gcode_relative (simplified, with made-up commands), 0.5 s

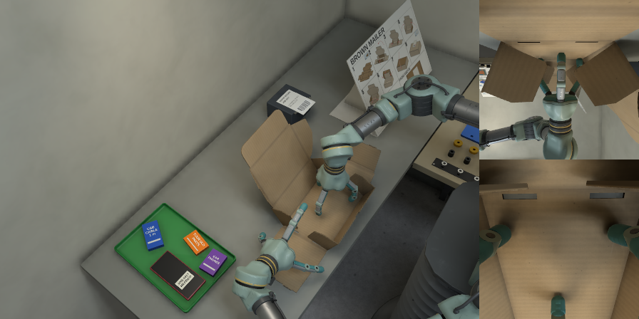R 516 -43 16, 0 0 -100, -86 51 0, 110, tips 0 -62 146, 55 31 145, -56 31 146. L 512 154 77, 0 -93 -38, 87 19 -46, 142, tips 0 108 127, 96 -55 128, -95 -55 129. Base. Camera 189 717 1208, 42 -47 -77, -80 -59 -8

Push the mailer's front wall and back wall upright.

T1 G91 G1 X0.0 Y0.0 Z0.0 A0.0 B0.0 C0.0 S110.0
T2 G91 G1 X1.4 Y-50.2 Z-12.5 A0.0 B0.0 C-0.2 S141.9
